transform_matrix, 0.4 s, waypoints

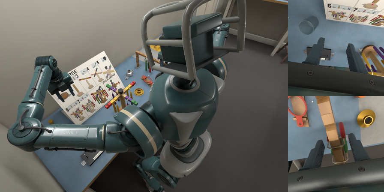R 398 -361 138, 0 0 -100, 12 -99 0, 50. L 500 285 256, 0 -1 -100, 1 -100 1, 46. Base. Camera -150 354 851, 47 -44 -76, -70 -71 -3
right matrix: 0.992 0.125 -0.002 0.398 0.125 -0.992 0.001 -0.361 -0.002 -0.001 -1.000 0.138; gripper: 0.050
left matrix: 1.000 0.012 0.000 0.500 0.012 -1.000 -0.006 0.285 0.000 0.006 -1.000 0.256; gripper: 0.046
base: 0.000 0.000 0.000

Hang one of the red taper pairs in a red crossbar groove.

right matrix: 0.992 0.124 0.001 0.397 0.124 -0.992 0.001 -0.361 0.002 -0.001 -1.000 0.136; gripper: 0.047
